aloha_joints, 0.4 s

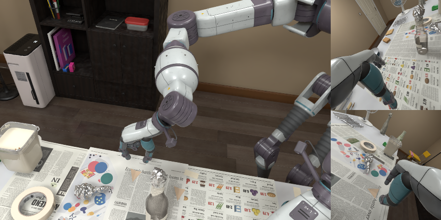R joints 101 37 -85 92 36 -92 102, 846 -203 72, 3 -2 -100, 70 -71 4, 26, tips 22 23 154, 23 84 155, 8 55 93. L joints 60 18 -7 112 17 -102 13, 765 248 175, 0 0 -100, -100 0 0, 119, tips 21 13 152, 30 -130 154, 6 -130 154. Torso joints 407. Camera 1120 289 766, -47 -60 -65, -81 58 5
[1.045, 0.313, -0.116, 1.947, 0.301, -1.778, 0.222, 1.00, 0.021, 0.013, 0.152, 0.030, -0.130, 0.154, 0.006, -0.130, 0.154, 1.760, 0.643, -1.478, 1.601, 0.633, -1.602, 1.773, 0.22, 0.022, 0.023, 0.154, 0.023, 0.084, 0.155, 0.008, 0.055, 0.093, 0.407]

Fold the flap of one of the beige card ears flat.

[1.045, 0.313, -0.116, 1.947, 0.301, -1.779, 0.222, 1.00, 0.021, 0.013, 0.152, 0.030, -0.130, 0.154, 0.006, -0.130, 0.154, 1.760, 0.644, -1.479, 1.603, 0.632, -1.602, 1.774, 0.08, 0.022, 0.033, 0.153, 0.024, 0.076, 0.154, 0.008, 0.055, 0.092, 0.407]
